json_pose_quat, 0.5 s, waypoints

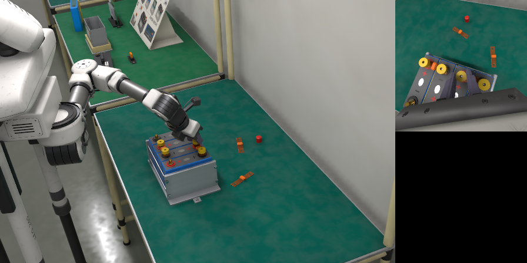R 607 210 159, 34 40 -85, 76 -65 0, 24. Base. Camera 643 -1204 1160, -2 82 -57, 100 -4 -8
{"arm": {"position": [0.607, 0.210, 0.159], "rotation": [0.117, -0.873, -0.403, -0.248], "gripper": 0.024}, "base": [0.000, 0.000, 0.000]}

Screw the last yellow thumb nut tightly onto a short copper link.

{"arm": {"position": [0.607, 0.210, 0.155], "rotation": [0.112, -0.876, -0.404, -0.237], "gripper": 0.039}}
